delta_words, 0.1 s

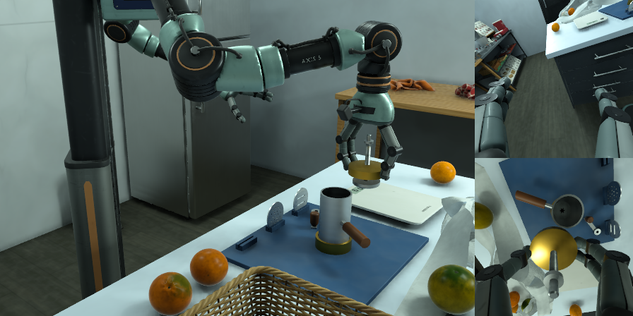R 245 334 914, 0 100 0, -62 1 78, 61, tips 0 -41 145, 12 38 146, -12 38 146. L 57 396 1670, 76 44 -48, -64 36 -68, 126, tips 0 75 145, 12 -74 147, -12 -74 147. Base. Camera 510, 0 33 95, 100 1 0

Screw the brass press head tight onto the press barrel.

R left 23 up 13 near 4 ccw 25 close 15t500535489i500470493m500470492 L right 0 tipaway 0 B500500500
